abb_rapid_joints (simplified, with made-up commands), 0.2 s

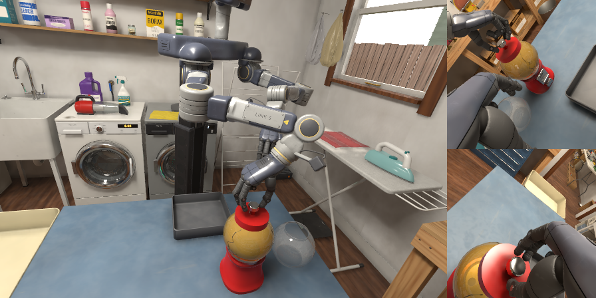R joints 44 86 -90 56 64 -117 140, 528 -442 1089, 0 0 -100, -68 -74 0, 35, tips 15 22 124, 24 72 126, 6 72 125, -10 40 66, -21 39 60. L joints -5 80 -82 82 66 -61 20, 431 -206 1105, 0 0 -100, -38 93 0, 96, tips 15 12 123, 23 -106 124, 6 -106 125, -10 -40 67, -21 -39 59. Torso joints 715. Base. Camera 713 -892 1468, -50 75 -43, 81 58 9
T_ROB_R: MoveAbsJ [43.7,86.2,-90.2,56.3,64.0,-116.7,140.4], v10, fine, tool0;
T_ROB_R: g_MoveTo 35.1;
T_ROB_R: Set_thumb [15.0,21.9,124.2];
T_ROB_R: Set_index [23.7,72.0,125.9];
T_ROB_R: Set_middle [5.8,71.8,125.3];
T_ROB_R: Set_ring [-9.7,39.8,65.8];
T_ROB_R: Set_little [-20.9,38.8,59.9];
T_ROB_L: MoveAbsJ [-4.6,80.0,-82.3,82.3,65.8,-60.6,20.4], v10, fine, tool0;
T_ROB_L: g_MoveTo 96.0;
T_ROB_L: Set_thumb [15.1,12.3,123.0];
T_ROB_L: Set_index [23.2,-105.6,124.3];
T_ROB_L: Set_middle [5.9,-106.2,125.3];
T_ROB_L: Set_ring [-10.2,-40.3,66.6];
T_ROB_L: Set_little [-21.1,-38.7,59.4];
Set_torso [715.5];
Set_base [0.0,0.0,0.0];

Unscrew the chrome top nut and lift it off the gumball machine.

T_ROB_R: MoveAbsJ [43.4,86.5,-91.2,55.7,65.4,-116.3,141.5], v20, fine, tool0;
T_ROB_R: g_MoveTo 26.4;
T_ROB_R: Set_thumb [15.0,26.9,124.2];
T_ROB_R: Set_index [23.7,65.0,124.9];
T_ROB_R: Set_middle [6.8,66.8,125.3];
T_ROB_R: Set_ring [-9.7,39.9,65.7];
T_ROB_R: Set_little [-20.7,38.8,60.0];
T_ROB_L: MoveAbsJ [-4.6,79.8,-82.5,82.3,65.6,-60.4,20.4], v10, fine, tool0;
T_ROB_L: Set_thumb [15.0,12.0,123.1];
T_ROB_L: Set_index [22.6,-105.7,124.2];
T_ROB_L: Set_middle [5.5,-106.2,125.3];
T_ROB_L: Set_ring [-10.2,-40.4,66.1];
T_ROB_L: Set_little [-20.7,-38.7,59.4];
Set_torso [717.8];
Set_base [-0.3,0.0,0.0];
